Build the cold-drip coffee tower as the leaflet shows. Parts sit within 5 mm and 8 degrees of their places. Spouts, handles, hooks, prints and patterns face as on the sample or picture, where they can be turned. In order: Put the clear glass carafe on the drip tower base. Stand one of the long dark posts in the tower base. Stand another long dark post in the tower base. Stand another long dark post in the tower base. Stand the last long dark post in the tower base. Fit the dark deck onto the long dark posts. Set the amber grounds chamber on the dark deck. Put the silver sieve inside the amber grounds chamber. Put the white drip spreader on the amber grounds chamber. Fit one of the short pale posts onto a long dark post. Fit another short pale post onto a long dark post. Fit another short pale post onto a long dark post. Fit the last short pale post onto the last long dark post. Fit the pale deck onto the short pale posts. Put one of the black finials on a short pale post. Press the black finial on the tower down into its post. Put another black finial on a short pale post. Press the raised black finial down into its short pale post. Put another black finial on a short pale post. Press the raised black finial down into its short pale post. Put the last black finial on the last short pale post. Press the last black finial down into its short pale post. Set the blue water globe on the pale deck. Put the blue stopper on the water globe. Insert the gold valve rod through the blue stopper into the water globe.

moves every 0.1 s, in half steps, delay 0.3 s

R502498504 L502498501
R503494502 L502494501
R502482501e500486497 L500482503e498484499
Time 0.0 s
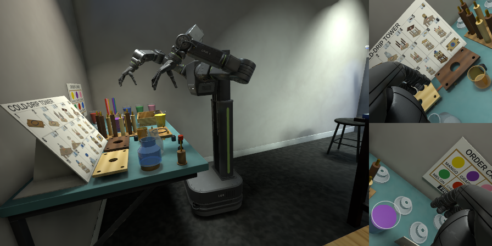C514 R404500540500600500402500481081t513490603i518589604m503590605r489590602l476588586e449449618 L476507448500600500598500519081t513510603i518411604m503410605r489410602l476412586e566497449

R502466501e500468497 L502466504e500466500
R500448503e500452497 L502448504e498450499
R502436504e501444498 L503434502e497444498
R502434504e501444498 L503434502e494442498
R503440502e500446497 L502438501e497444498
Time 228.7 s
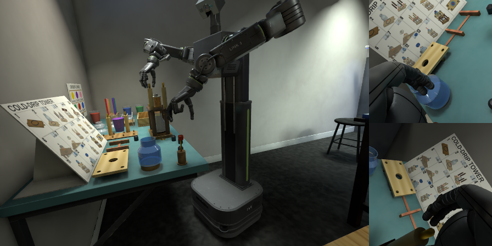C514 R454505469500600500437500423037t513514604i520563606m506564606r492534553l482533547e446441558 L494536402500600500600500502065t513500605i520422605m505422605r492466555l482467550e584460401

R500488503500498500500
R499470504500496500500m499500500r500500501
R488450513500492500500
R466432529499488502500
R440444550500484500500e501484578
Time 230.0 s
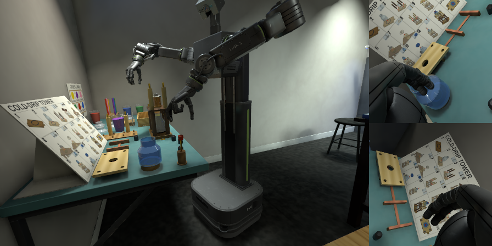C514 R428501489501600500451501413039t513514604i520565606m505565606r492534555l482533550e447444583 L494536402500600500600500502065t513500605i520422605m505422605r492466555l482467550e584460401

R403582580500484503500
R421598566502484501500e497554508
R442614547502484501500e495554494
R464610531500486503500
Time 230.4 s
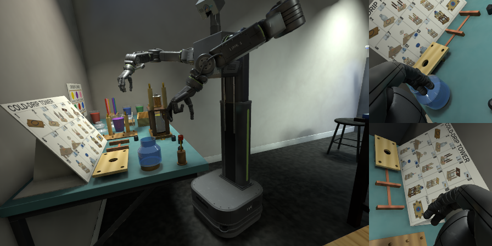C514 R413510501501600500458500409039t513514604i520565606m505565606r492534555l482533550e447451590 L494536402500600500600500502065t513500605i520422605m505422605r492466555l482467550e584460401

R482592517500490503500
R494564508499494502500
hold
hold
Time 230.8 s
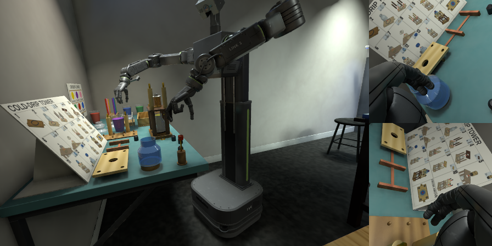C514 R403529508500600500466500406039t513514604i520565606m505565606r492534555l482533550e446461590 L494536402500600500600500502065t513500605i520422605m505422605r492466555l482467550e584460401

hold
hold
hold
hold
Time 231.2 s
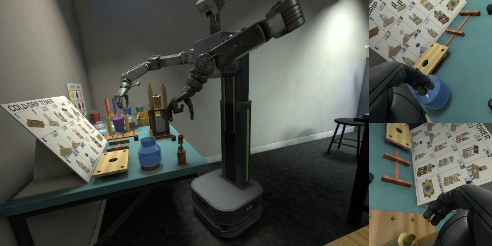C514 R403533508500600500467500406039t513514604i520565606m505565606r492534555l482533550e446464590 L494536402500600500600500502065t513500605i520422605m505422605r492466555l482467550e584460401

hold
R503500500
hold
R503500500
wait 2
R503512500
R503526500
R504546501
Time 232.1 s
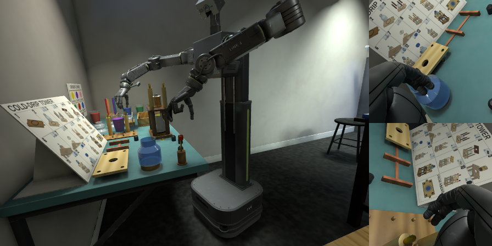C514 R403534508500600500467500406039t513514604i520565606m505565606r492534555l482533550e446464590 L494536402500600500600500502065t513500605i520422605m505422605r492466555l482467550e584460401

R502558501
R503564502
R502560501500498500500
R502550501e499524482
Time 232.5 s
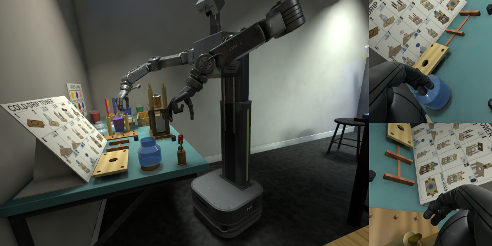C514 R403538508500600500467500406039t513514604i520565606m505565606r492534555l482533550e446466589 L494536402500600500600500502065t513500605i520422605m505422605r492466555l482467550e584460401

R502540501
R503526502
hold
hold
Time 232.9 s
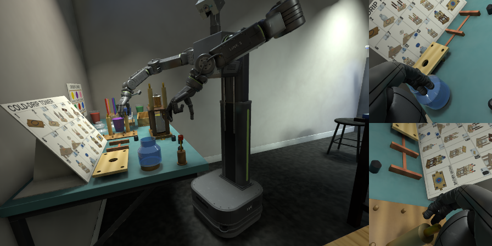C514 R403548508501600500468500405039t513514604i520565606m505565606r492534555l482533550e446471586 L494536402500600500600500502065t513500605i520422605m505422605r492466555l482467550e584460401

hold
hold
Rt500503500i500497500m500497500
Rt500505500i500495500m500494500
Ri500494500
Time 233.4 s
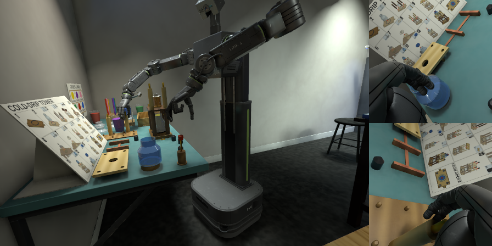C514 R403550508500600500468500405039t513514604i520565606m505565606r492534555l482533550e446472585 L494536402500600500600500502065t513500605i520422605m505422605r492466555l482467550e584460401

Rt500504500i500494500m500494500
Rt500504500i500494500m500494500
Ri500494500m500494500
Rt499504500i500494500m500494500
R502498501t499504500i500494500m500494500
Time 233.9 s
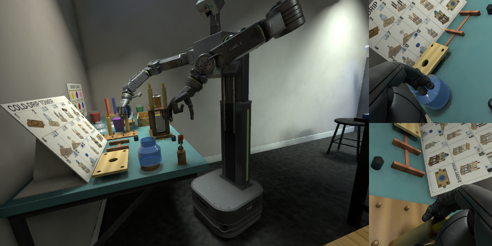C514 R403550508500600500468500405028t513518604i520559606m505559606r492534555l482533550e446472585 L494536402500600500600500502065t513500605i520422605m505422605r492466555l482467550e584460401

Rt500499500i500494499m500499499
Rt501506499i499497499m500497498
Rt501512497i499496498m500495497r500500498l500500498
Rt502516496i499496498m500494498l501500498
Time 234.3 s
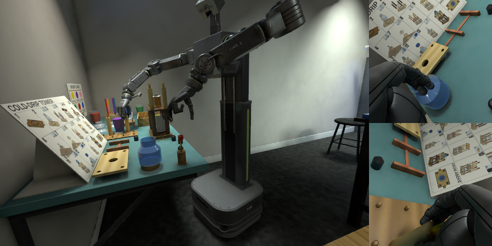C514 R403550508500600500468500405020t513520605i520552606m505553606r492534555l482533550e446472585 L494536402500600500600500502065t513500605i520422605m505422605r492466555l482467550e584460401

R502496501t501512497i499496498m500496498r500500497
R502480501500498500500m500495498l501500498
R502460501500496500500r500500498
R502430501500490500500i499494499r500500498l500500498
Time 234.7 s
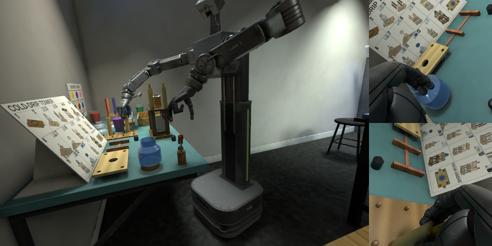C514 R403550508500600500468500405018t513521604i520551605m505552605r492534554l482533549e446472585 L494536402500600500600500502065t513500605i520422605m505422605r492466555l482467550e584460401

R504402501500486500500
R513382500500482500500t501512497i499493498m500494498r500500498l500500498e502452521
R524370501500480500500t501514496m500493497r500500498
R546372502500478500500i499493497r500500498l500501498
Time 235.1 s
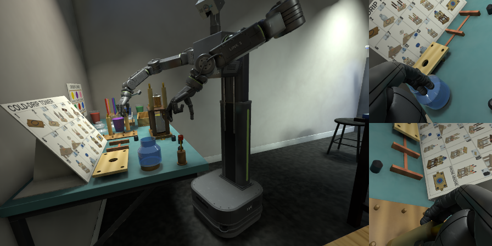C514 R403545508500600500470500405018t513522604i520552605m505552605r492534552l483533547e446470587 L494536402500600500600500502065t513500605i520422605m505422605r492466555l482467550e584460401

R566380502500478500500t501515496r500501498
R588394503500478500500
R606410502500478500500e519462542
R618420503500478500500e518466536
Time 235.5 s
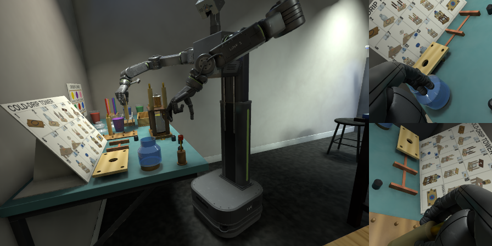C514 R406526508500600500480500402017t513522604i520551605m505552605r492534549l482533544e447462592 L494536402500600500600500502065t513500605i520422605m505422605r492466555l482467550e584460401

R623428502501480498500r499501499l500501499e520470537
R626432502501480498500e517474530
R628434503501480498500e517476528
R629436502500478497500
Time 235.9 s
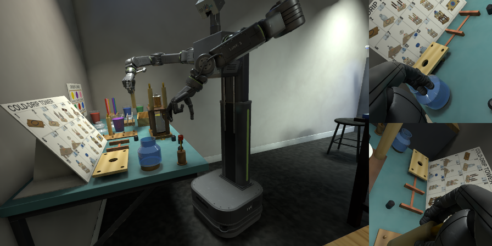C514 R421511508499600500492500400017t513522604i520551605m505552605r492535548l482534544e450456599 L494536402500600500600500502065t513500605i520422605m505422605r492466555l482467550e584460401

R626444502500478497500
R614478501500476497500
R596516502501476498500
R566542502501480498500
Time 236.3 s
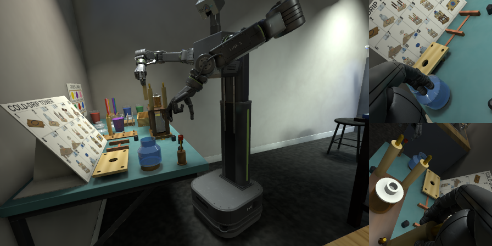C514 R441500508499600500503500400017t513522604i520551605m505552605r491535547l482535543e453452604 L494536402500600500600500502065t513500605i520422605m505422605r492466555l482467550e584460401

R536546502500484497500
R516534502
hold
hold
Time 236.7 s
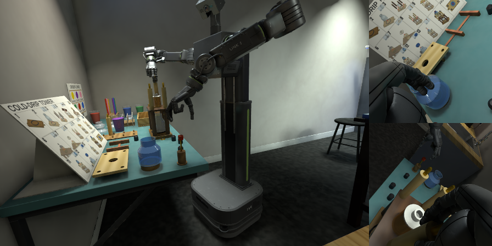C514 R456500508499600500515500401017t513522604i520551605m505552605r491535547l482535543e453452605 L494536402500600500600500502065t513500605i520422605m505422605r492466555l482467550e584460401

hold
hold
R508508513499500504500t502518495i498492498m499492497
R512516521500500507500t503526490i498488495m499488494
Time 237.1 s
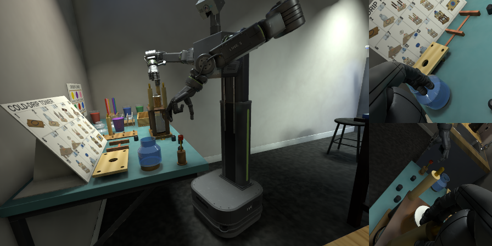C514 R458504508500600500519500402017t513522604i520551605m505552605r491535547l482535543e453454605 L494536402500600500600500502065t513500605i520422605m505422605r492466555l482467550e584460401

R513524522t503527489i497487495m499487494
R509526514t503527489i497485495m500485494
R505528506e499502502
R503526502
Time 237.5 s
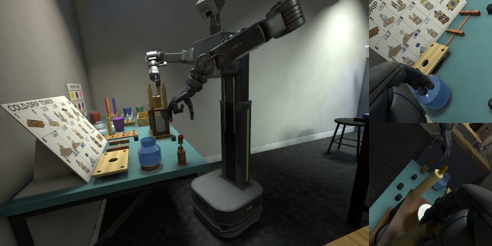C514 R459506510498600500519500402016t513523604i521551605m505552605r491535547l482535543e454454606 L494536402500600500600500502065t513500605i520422605m505422605r492466555l482467550e584460401

R502520501
hold
hold
hold
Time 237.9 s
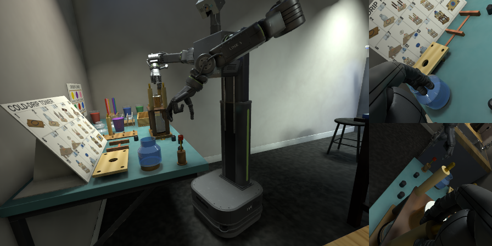C514 R460509511497600499519500402016t514523604i520551606m506552606r491535547l482535543e454455607 L494536402500600500600500502065t513500605i520422605m505422605r492466555l482467550e584459401

R499502504
R499496504
hold
hold
hold
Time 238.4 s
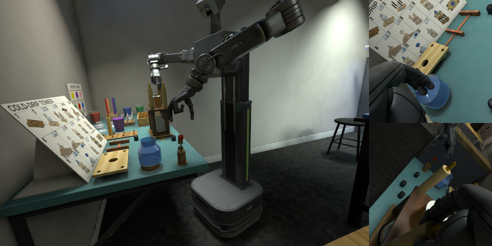C514 R460510511497600500519500402016t514523604i520551606m506552606r491535547l482535543e454455607 L494536402500600500600500502065t513500605i520422605m505422605r492466555l482467550e584459401

R503498502
Rt501527489m498485493r500501499
Rt500515496i499492498m499492497
Rt501500500i500501500m501500500r500499500
Rt500499500m501501500r500499500
Rt500499500i500502500m501502500
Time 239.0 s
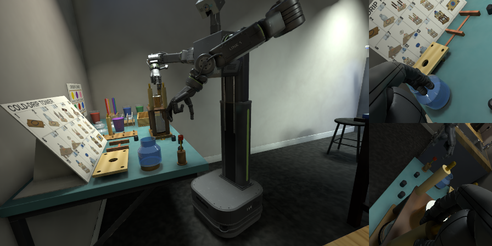C514 R460509511497600500520500402016t514523604i520551606m505552606r491536547l482535543e454455607 L494536402500600500600500502065t513500605i520422605m505422605r492466555l482467550e584459401

Rt500499500i500502500m500502500
Rt500498500i500503500m500503500
Rt499492499i499509499m500510499r500499503l500499502
Rt499494500m499508499l500498504
Rt499498500i500506499m499505499r500499506l500499503
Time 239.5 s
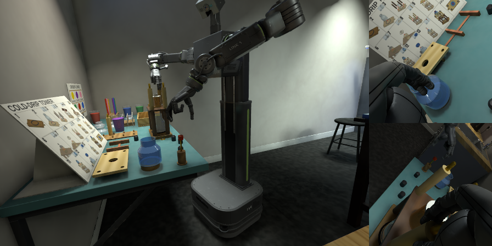C514 R460509511497600500519500402022t514520605i520554606m506554606r492535547l482535543e454455607 L494536402500600500600500502065t513500605i520422605m505422605r492466555l482467550e584459401

hold
R502492501l500500501
R502478504500500497500r500500502l500500501
R502466504r500500502
